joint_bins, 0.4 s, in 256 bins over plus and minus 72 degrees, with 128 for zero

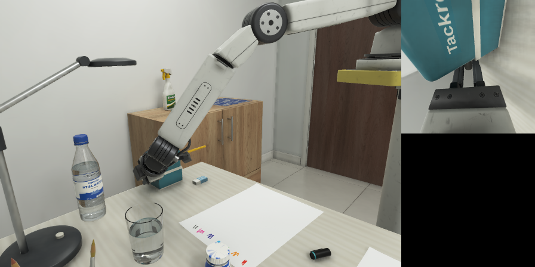R joints 7 92 51 100 -46 -146, 692 -209 41, 22 -74 -64, -28 58 -77, 16. Camera 719 482 351, -26 -93 -27, -96 28 -4

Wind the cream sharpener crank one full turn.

129 129 126 129 128 126 36
